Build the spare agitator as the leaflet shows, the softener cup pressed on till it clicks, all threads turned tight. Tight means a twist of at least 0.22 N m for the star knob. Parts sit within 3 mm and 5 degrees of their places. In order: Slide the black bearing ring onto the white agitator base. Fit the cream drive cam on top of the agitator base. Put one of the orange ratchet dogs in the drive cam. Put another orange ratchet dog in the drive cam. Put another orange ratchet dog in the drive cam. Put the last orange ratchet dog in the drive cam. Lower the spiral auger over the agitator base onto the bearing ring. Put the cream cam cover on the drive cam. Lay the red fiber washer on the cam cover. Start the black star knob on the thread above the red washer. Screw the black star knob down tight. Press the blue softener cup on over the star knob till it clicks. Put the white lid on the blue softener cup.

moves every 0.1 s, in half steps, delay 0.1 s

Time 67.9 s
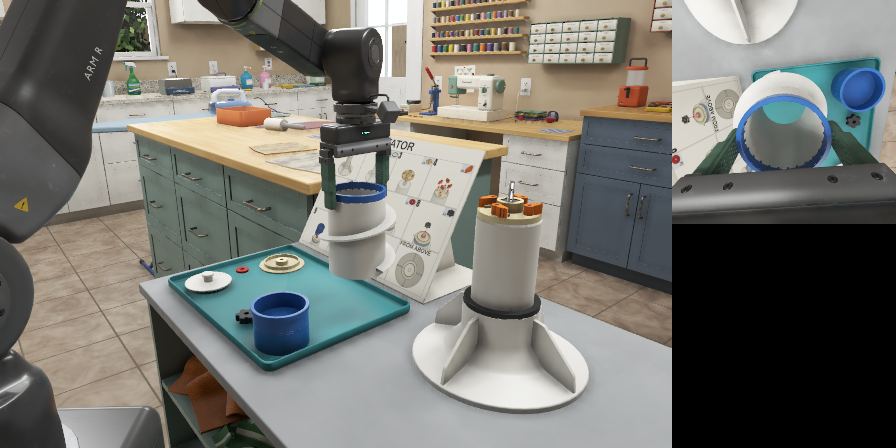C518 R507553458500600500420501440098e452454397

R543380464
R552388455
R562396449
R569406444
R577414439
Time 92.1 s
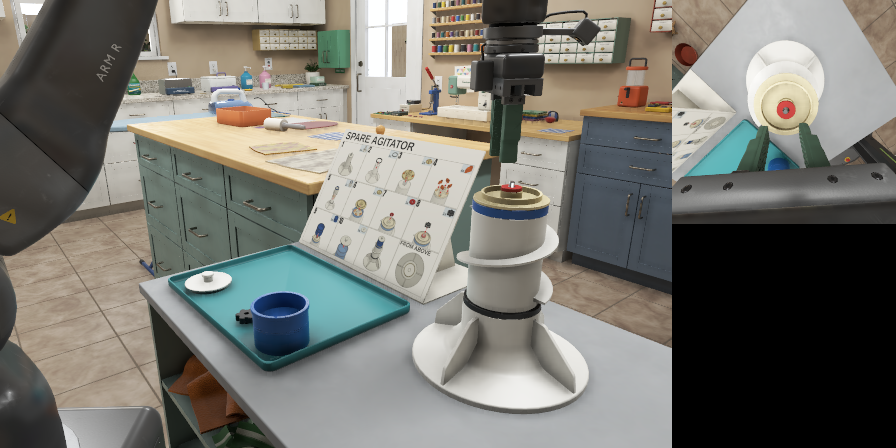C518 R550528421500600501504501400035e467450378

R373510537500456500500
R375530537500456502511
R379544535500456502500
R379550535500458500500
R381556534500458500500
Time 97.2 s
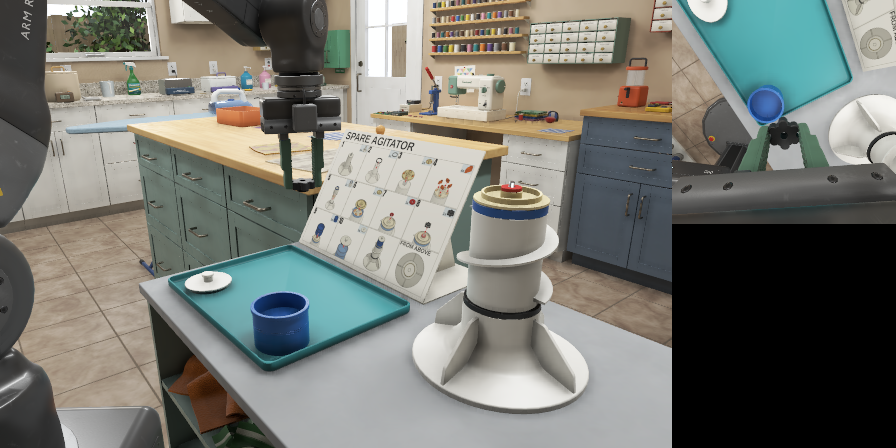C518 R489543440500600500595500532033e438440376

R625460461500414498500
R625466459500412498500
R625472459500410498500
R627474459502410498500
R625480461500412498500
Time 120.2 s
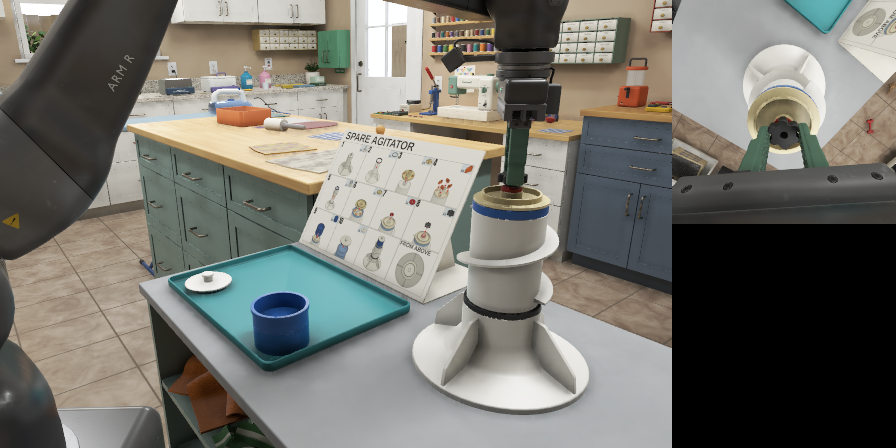C518 R557539418500600500522500598033e476457380

R498500498500596498500
R498500498500616500500
R498500498500618500500
R498500498500620500500
R498500498500620500500
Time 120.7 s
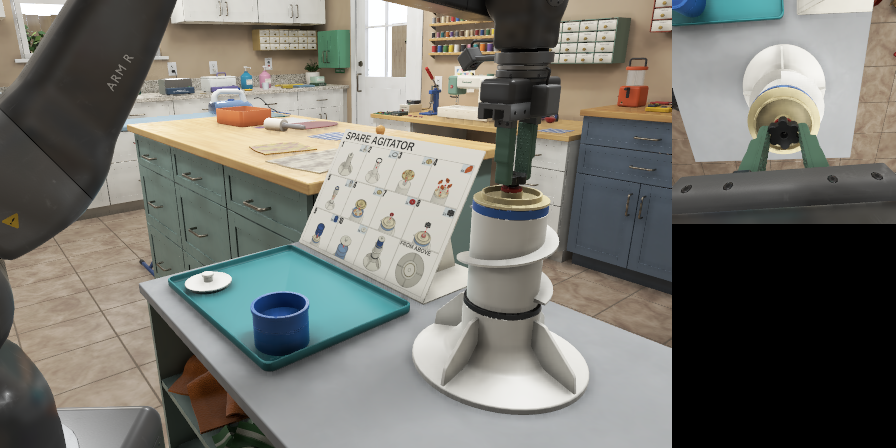C518 R557539418500600500584500555033e476457380

R498500498500618500500
R498498498500618500500
R498498500500618500500
R498498500500620500500
R500498498500620500500
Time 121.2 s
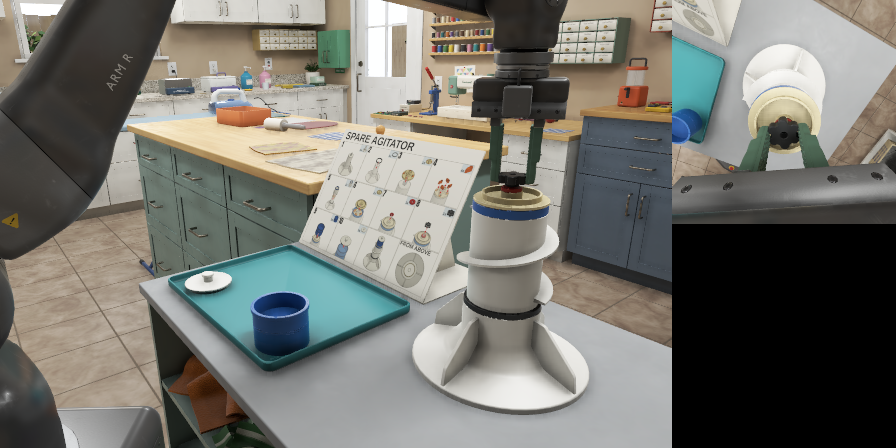C518 R557539418500600500581500442033e476457380

R500500498500618500500
R500500498500618500500
R500500498500618500500
R500500498500620500500
R500500498500620500500
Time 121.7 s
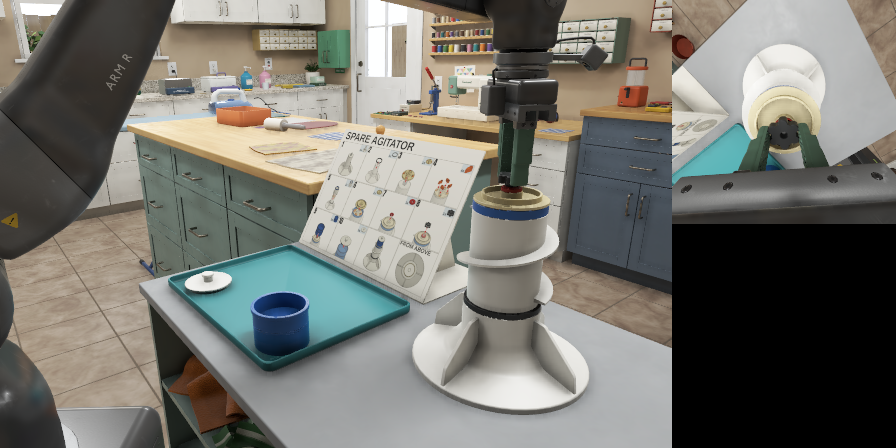C518 R557539418500600500497500400033e476457380

R500500498500618500500
R500500498500618500500
R500500498500620500500
R500500498500620500500
R500500496500618500500
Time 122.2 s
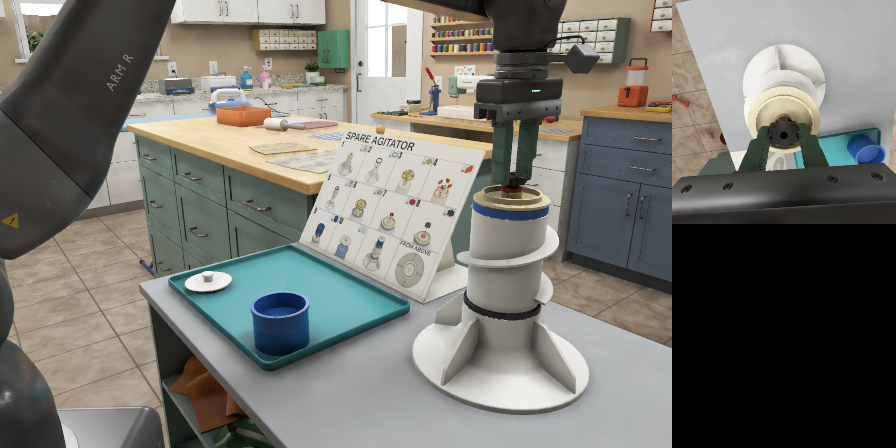C518 R557539419500600500406500467033e476457380

R498498496500618500500
R498498496500618500500
R498498496500612500500
R498498496500572500500
hold
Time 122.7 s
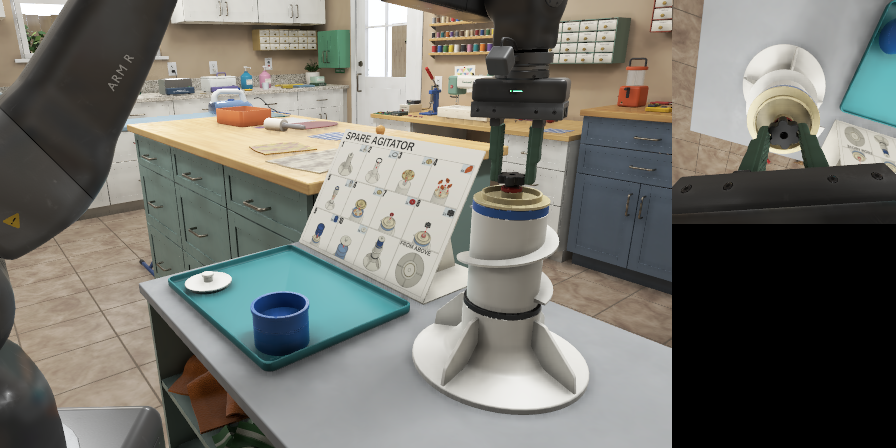C518 R557539419500600500419500558033e476457380

hold
hold
R498498496500500500513
hold
hold
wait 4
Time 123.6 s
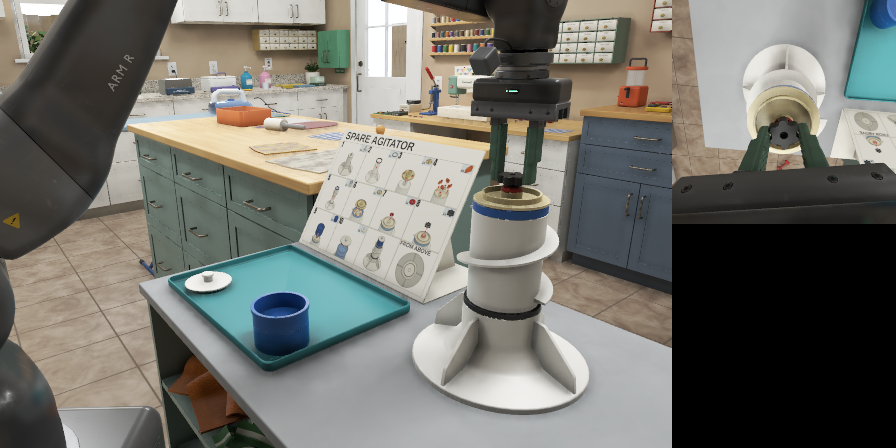C518 R557539419500600500426500568033e476457380

R498498498
R498498500500472500500
R498498500500426500500
R498498498500394500500
R498498498502384500500
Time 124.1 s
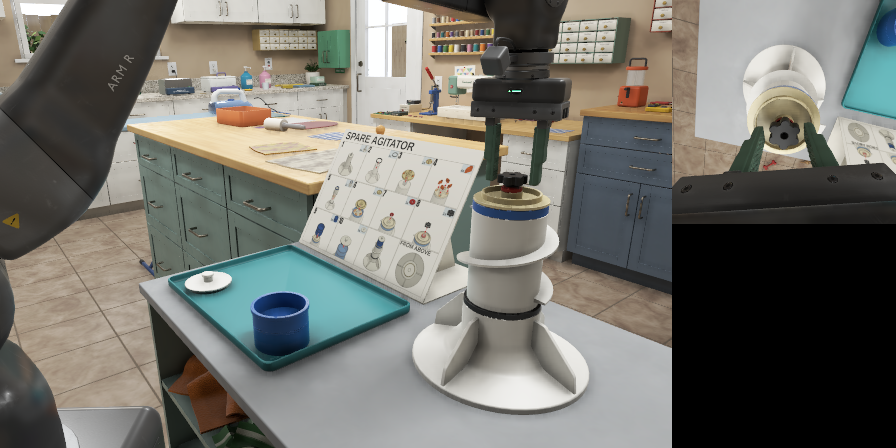C518 R557539418500600500412500548046e476457380

R498498498502382500500
R498498498500382500500
R498498498500382500500
R498500498500380500500
R498500498500380500500
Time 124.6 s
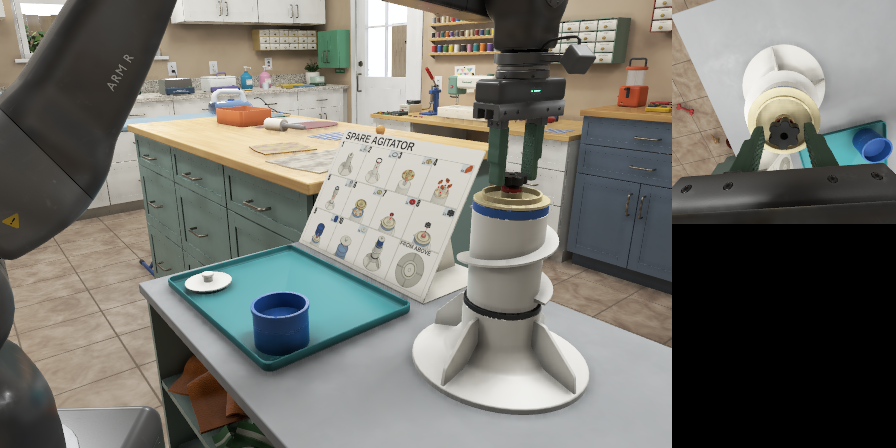C518 R557539418500600500416500445046e476457380

R498498498500382500500
R498498498500382500500
R498498498500382500500
R498498498500382500500
R498498498500382500500
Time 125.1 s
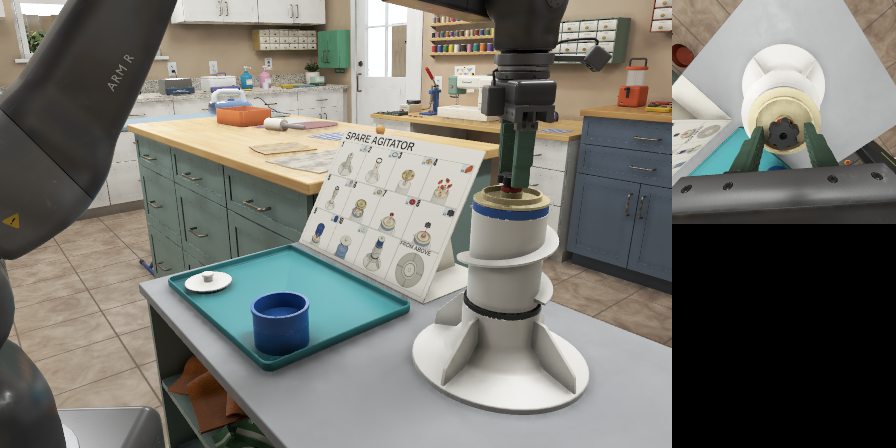C518 R557540418500600500521500402046e476457380

R498498498500382500500
R498498498500380500500
R498498498500380500500
R498498498500382500500
R498498500500382500500
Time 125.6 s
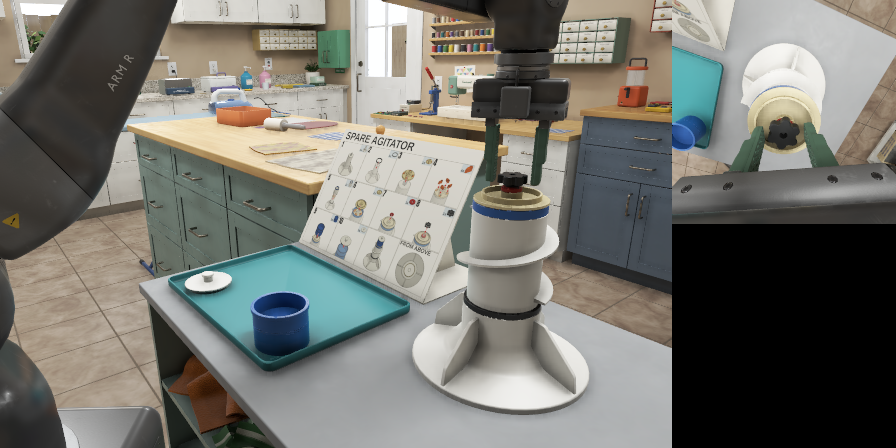C518 R557540418500600500593500464046e476457380

R498498500502382500500
R498498498502382500500
R498498496500382500500
R498498498500382498500
R498498500500380500500
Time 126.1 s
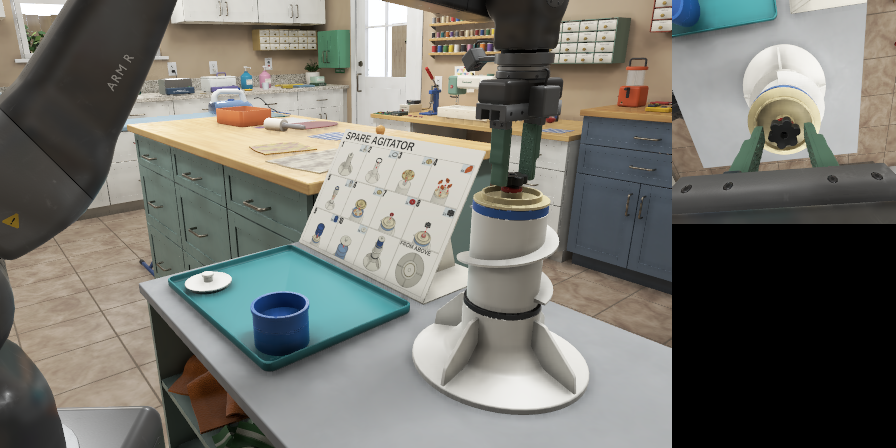C518 R557539418500600500576500565046e476457380

R498498498500406500474
R498500498500454500500
R498498498
hold
hold
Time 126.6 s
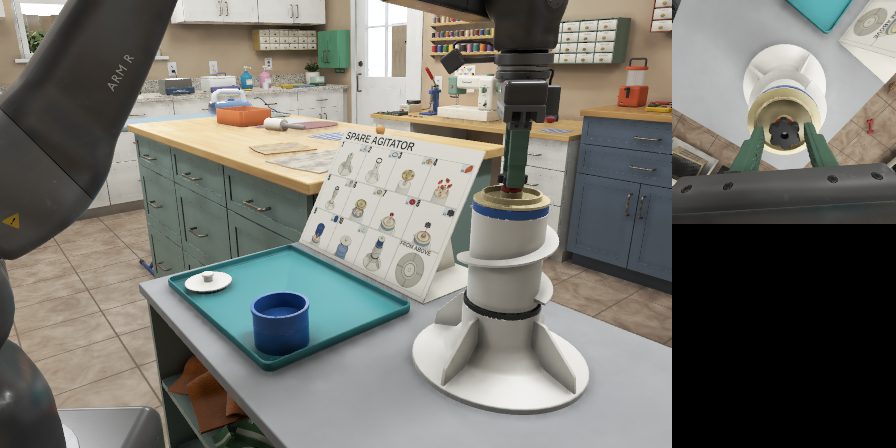C518 R557540418500600500521500598036e476457380

hold
hold
hold
R498498498500544500500
R498498498500590500500
R498498498500608500500
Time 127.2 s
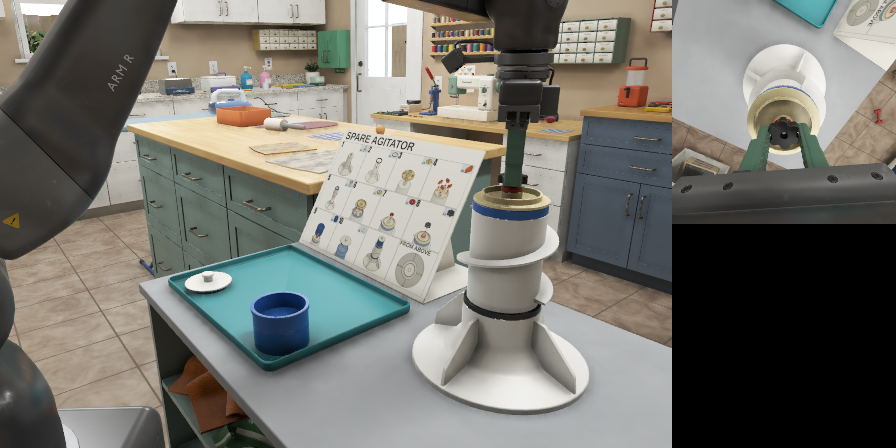C518 R557540418500600500551500586033e476457380

R498498498500610500500
R498498498500610500500
R498498498500610500500
R498498498500610500500
R498498498500610500500
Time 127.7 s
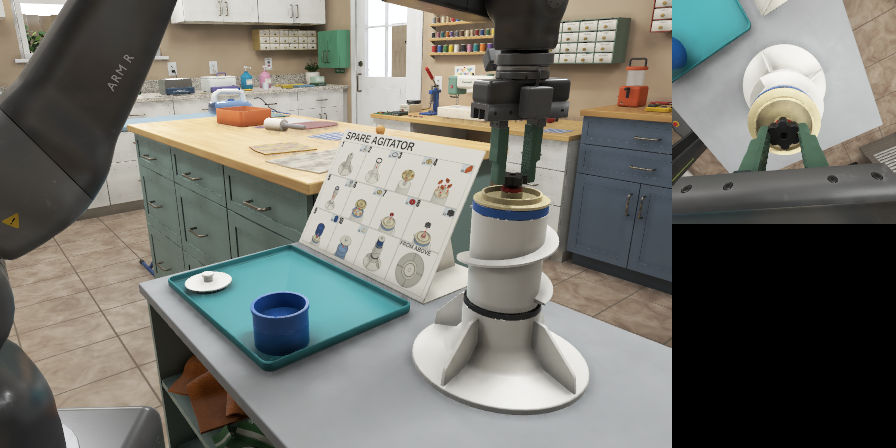C518 R557540418500600500599500513033e476457380

R498498498500610500500
R498500498500610500500
R498502498500610500500
R498502498498610500500
R498504498498610500500
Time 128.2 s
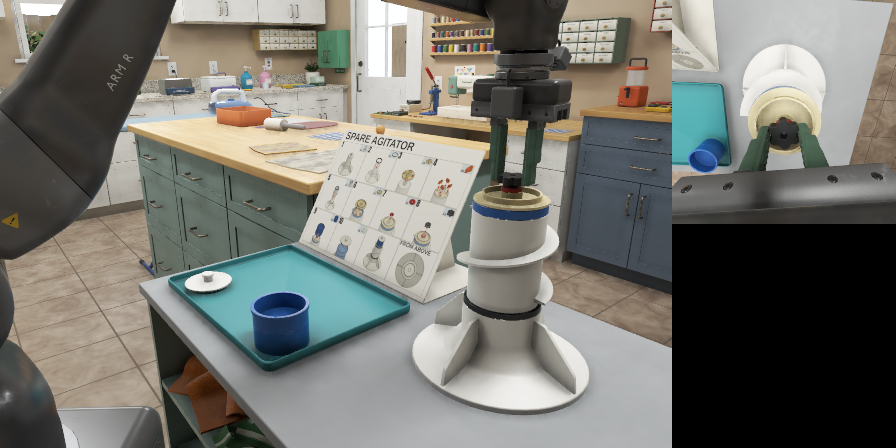C518 R557540418500600500564500423033e476457380

R498506498500610500500
R498506498500610500500
R500508498500610500500
R498510498500608500500
R498510498500602500500
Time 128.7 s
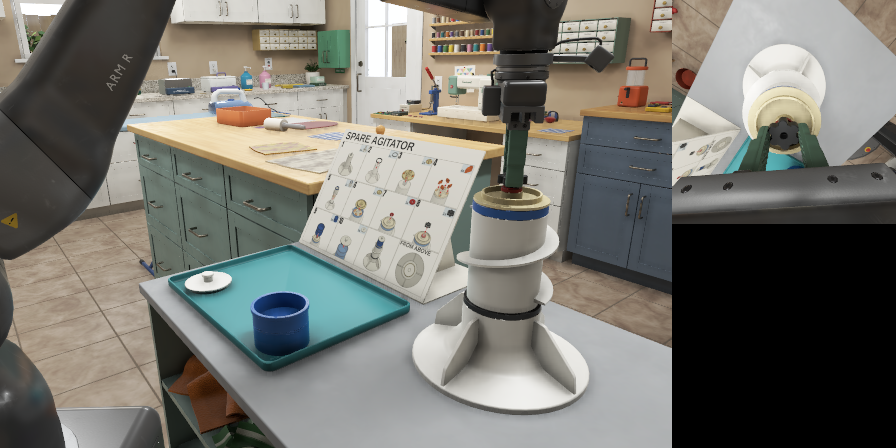C518 R557540418500600500460500408033e476457380

R498512498500594500500
R498512498500588500500
R498514498500578502500
R498514498500570502500
R498514498500564500500
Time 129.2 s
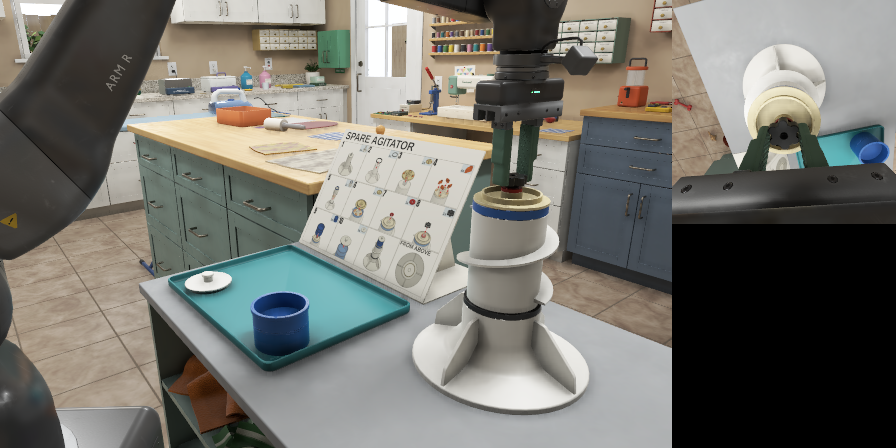C518 R557540418500600500410500456033e476457380

R498514498500558500500
R498514498500552500500
R498514498500548500500
R498514498500544500500
R498514498500542500500
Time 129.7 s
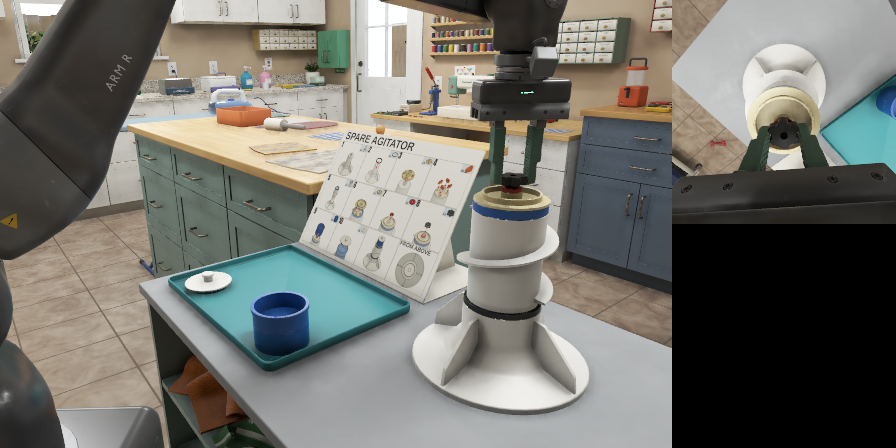C518 R557540418500600500400500502033e476457380

R498514498500542500500
R498514498500542500500
R498514498500540500500
R498514498500538502500
R498514498500530502500
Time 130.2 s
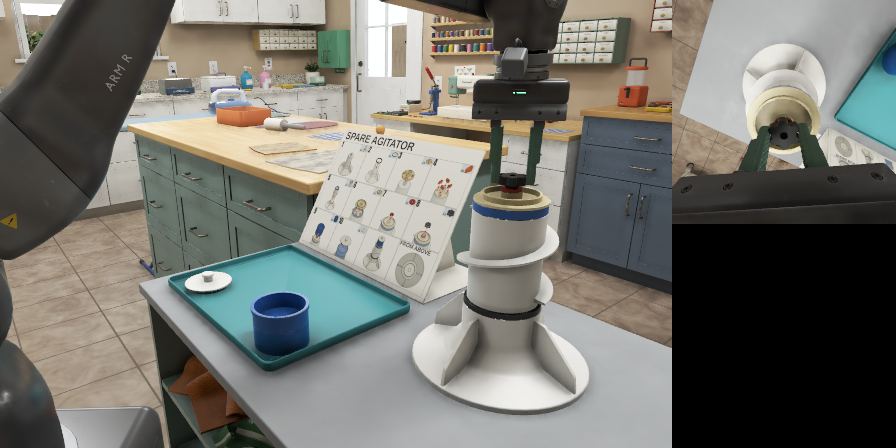C518 R557540418500600500407500536033e476457380

R498514498498522500500
R498514498498518500500
R498514498500518500500
R498514498500516500500
R498514498500516500500
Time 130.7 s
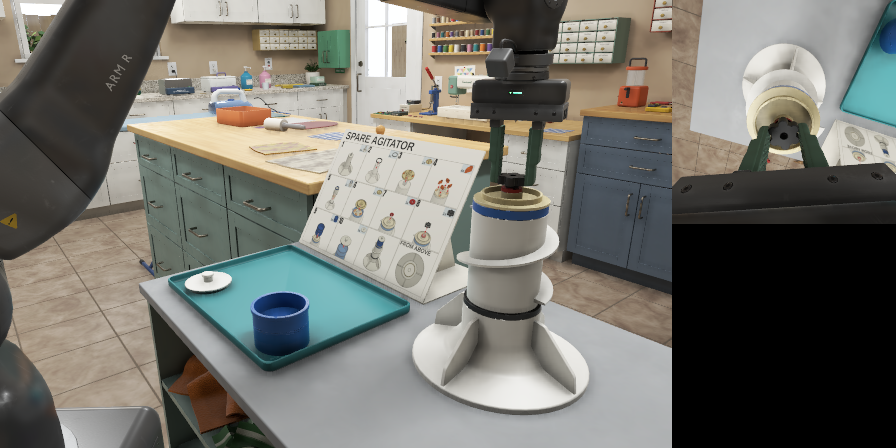C518 R557540418500600501414500552033e476457380

R498514498498516502500
R498514498498518502500
R498514498500518500500
R498514498500518500500
R498514498500516502500
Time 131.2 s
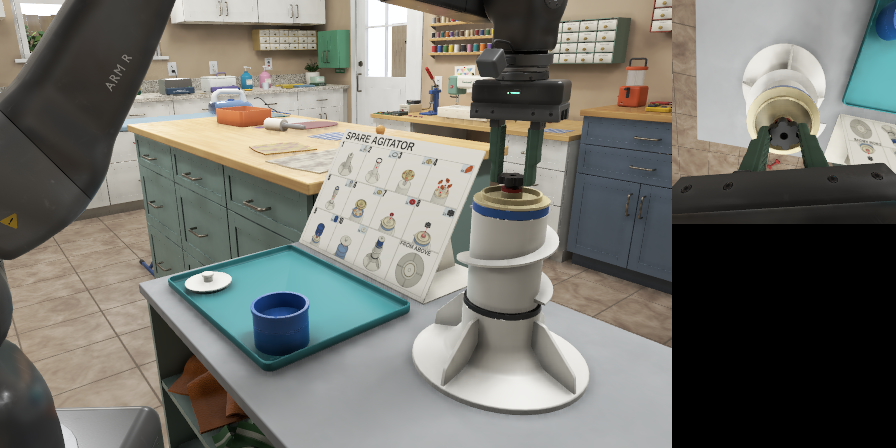C518 R557540418501600501420500561033e476457380

R498498500500496500500
hold
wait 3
R498498498500496500513
hold
hold
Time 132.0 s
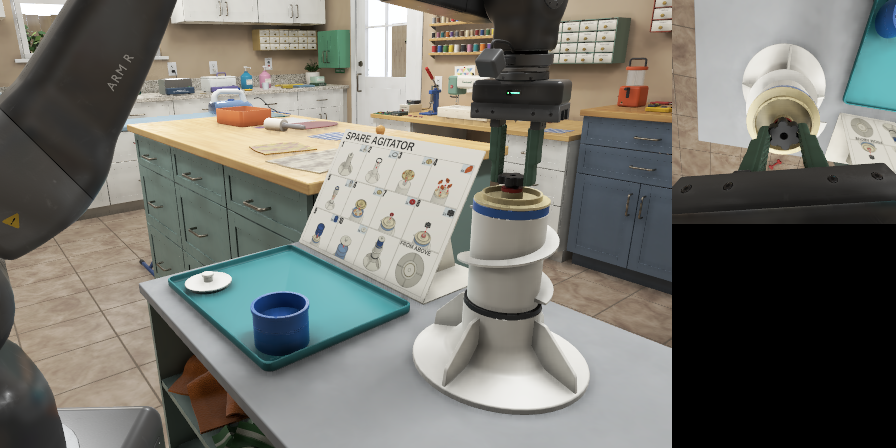C518 R557540418500600500421500561032e476457380

hold
hold
hold
R498488498
R496468498
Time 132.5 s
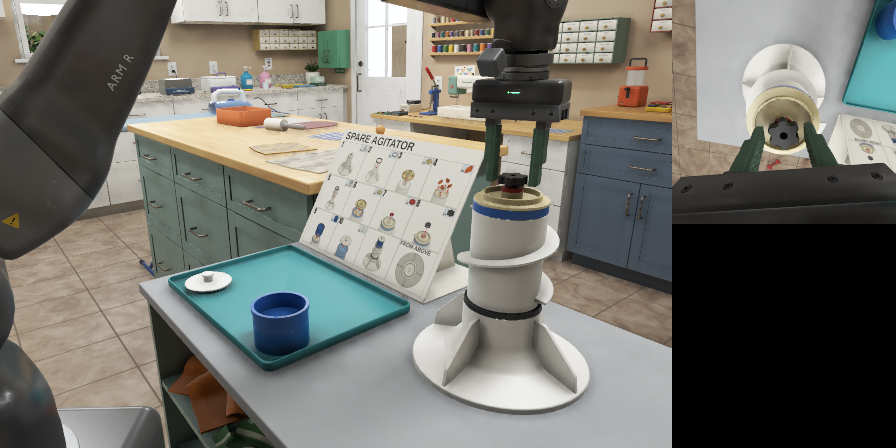C518 R557540419500600500420500560045e476457380

R474456502500486500508
R439460509500464500500
R405488514500444500518
R383526518500430500500
R377558521500426500509
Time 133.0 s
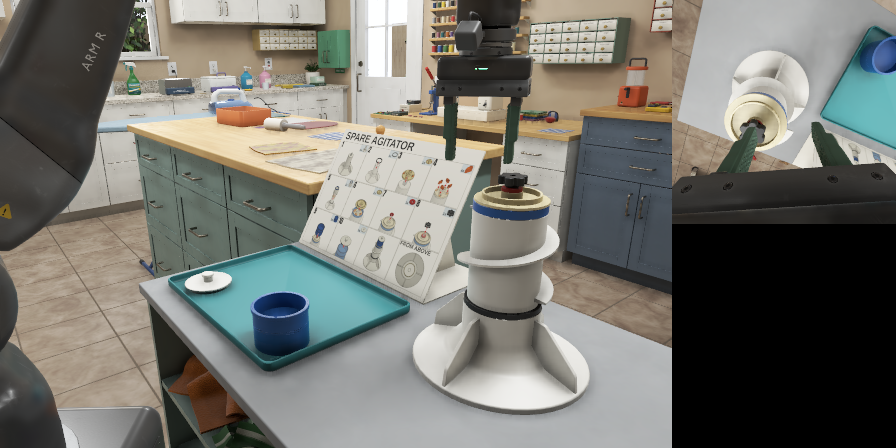C518 R543533421500600500406500533063e467450378

R379572520500428500500
R381578518500430500509
R383580516500430500500
R385582516500430502508
R387584518500432502500
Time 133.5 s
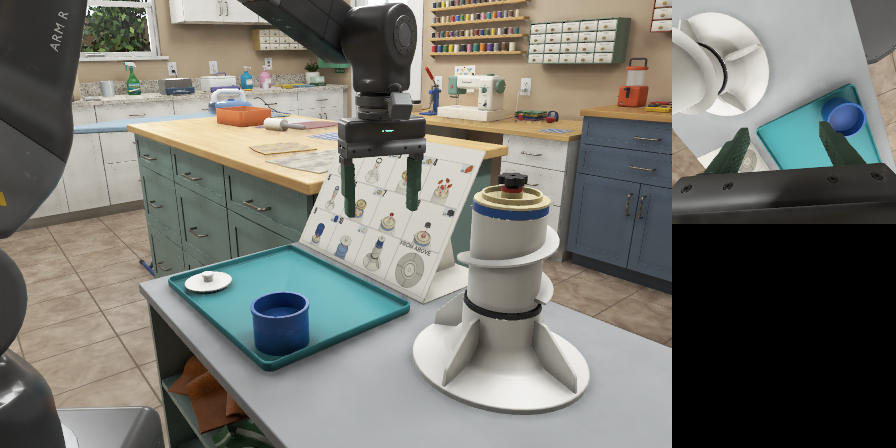C518 R511554426501600500405501467089e452444378

R389586518500434500509
R389588518500434500500
R397584515500438502507
R411578514500446502500
R433564510502460500500
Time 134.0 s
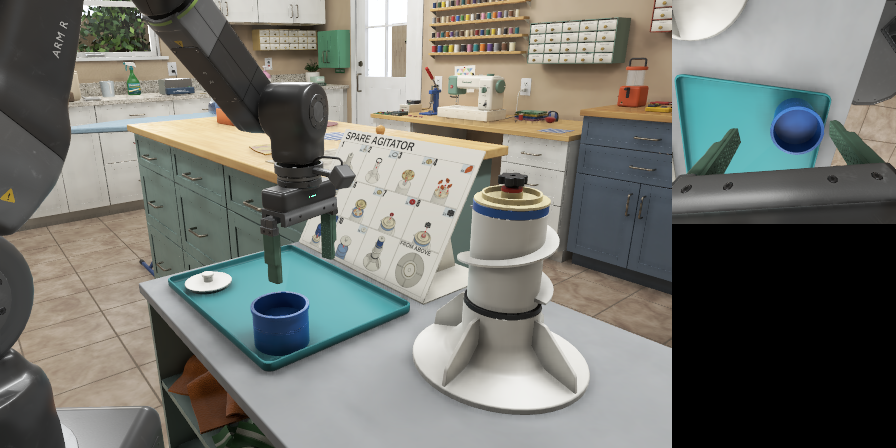C518 R481579431500600500444500417105e443447390

R456548504502476500500
R478528500500488502500
R492510501
hold
hold
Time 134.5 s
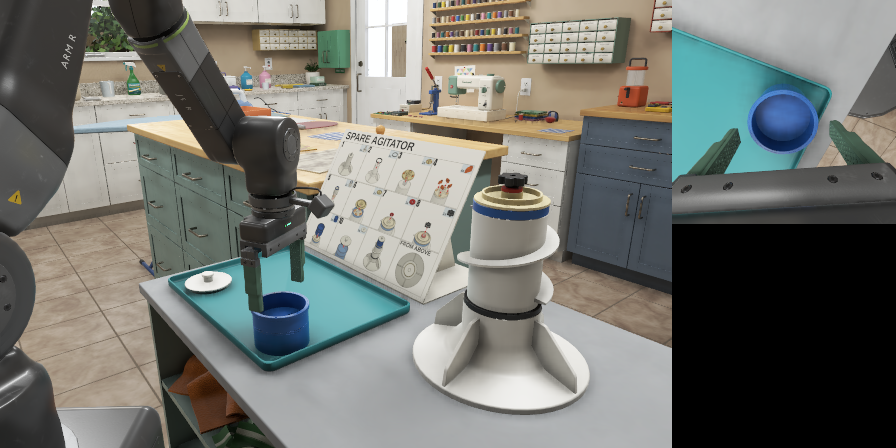C518 R475586432500600500455500411105e442449395

R502514498502500498500
R502530500
R500540500
R500538498
R500534496
R500526498500500500478
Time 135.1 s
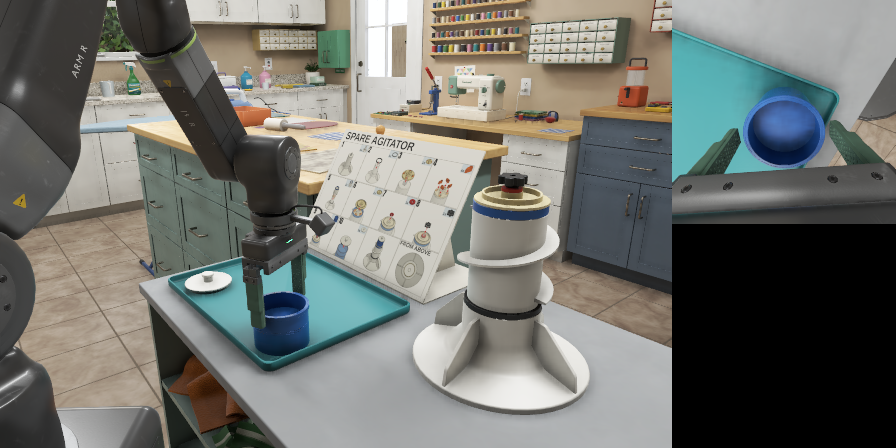C518 R476594432500600500455500411105e444454400

R498514498
hold
hold
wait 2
R500496498
R500480500502500500490
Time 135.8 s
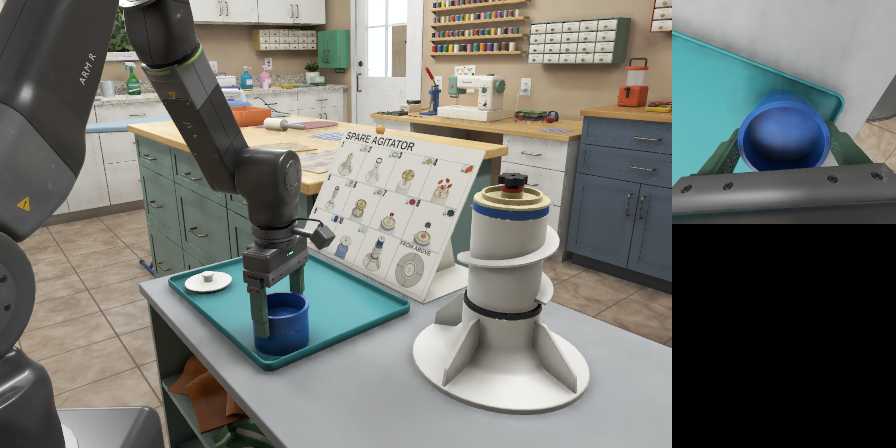C518 R475598432500600500455500411091e445456403

R504458498
R516432495500500500500
R530414493
R549400492
R565396488
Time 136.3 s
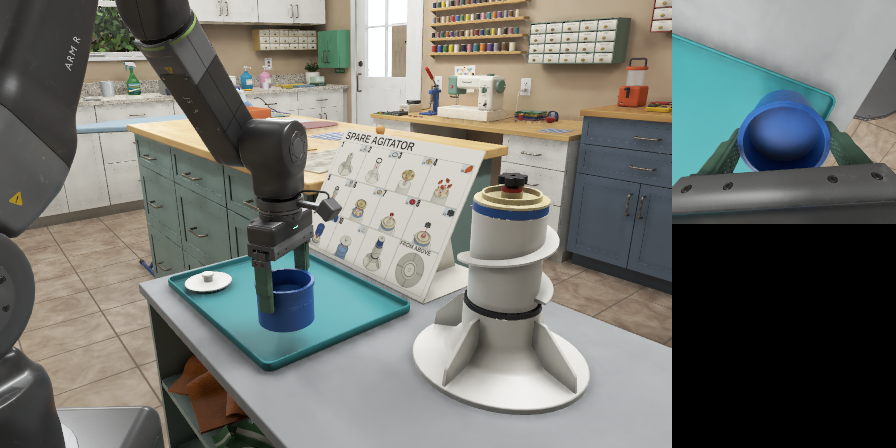C518 R479585432500600501455501411090e444449393

R575396484
R581400483
R585404485
R589408484
R591410484
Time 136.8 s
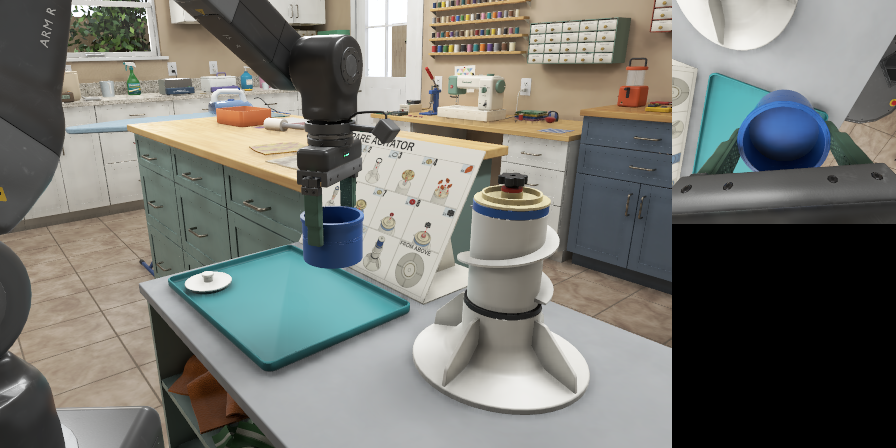C518 R502555428500600501455501411090e447442377

R593412482
R593414482
R595416482
R597418482
R599422481
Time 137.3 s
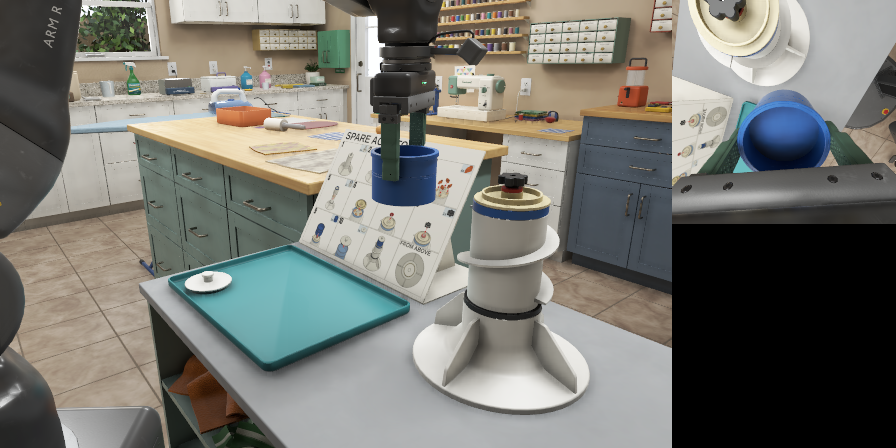C518 R527532423500600501455500411090e456444374

R603428481
R605442481
R595476482
R575510486
R543528490
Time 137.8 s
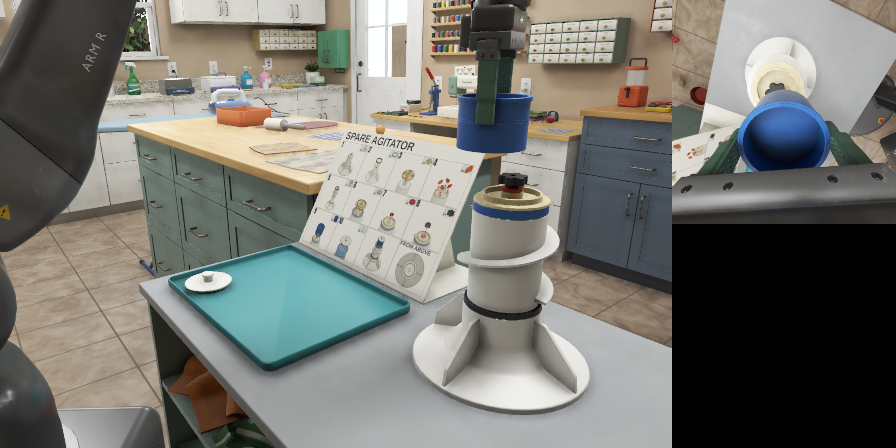C518 R552519419500600500455500411090e469451377

R514528497
R500516498
hold
R498500498
hold
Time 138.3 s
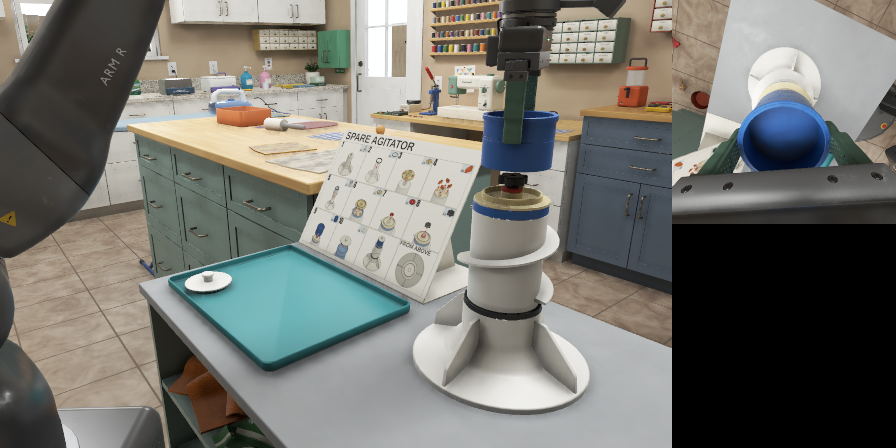C518 R558525418500600500455500411090e474455379

R498500498
R498512498
R496528498
R496534500
R496532500
